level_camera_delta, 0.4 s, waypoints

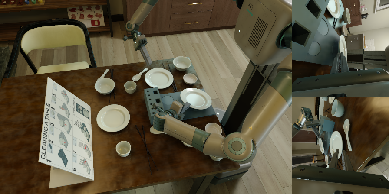R 37 989 1095, 43 52 -74, -26 86 44, 15. L 235 968 742, 58 43 69, 28 -90 33, 4. Base. Camera 1039, 1 77 64, 100 -2 0

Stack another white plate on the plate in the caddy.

R516521476500501500500 L499528497501500499496 B500500500
